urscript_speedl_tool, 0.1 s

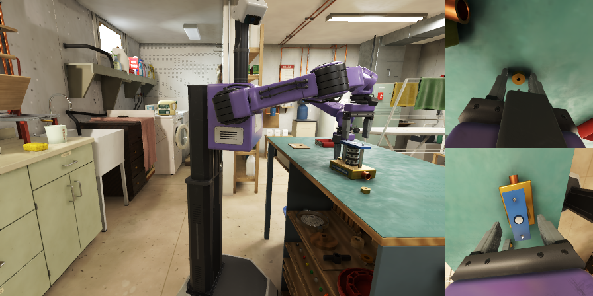R 528 146 885, 0 100 0, -99 0 -12, 76. L 587 291 1082, 0 100 0, -21 0 98, 46. Base. Camera 307, 0 22 98, 100 0 0

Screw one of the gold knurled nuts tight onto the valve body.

speedl(in_tool([0.003, -0.002, -0.001, 0.00, 0.00, 0.00]), a=5) # right
rq_move(49) # right
speedl(in_tool([0.000, 0.000, 0.000, 0.00, 0.00, 0.00]), a=5) # left
rq_move(131) # left
set_base([0.000, 0.000, 0.00])
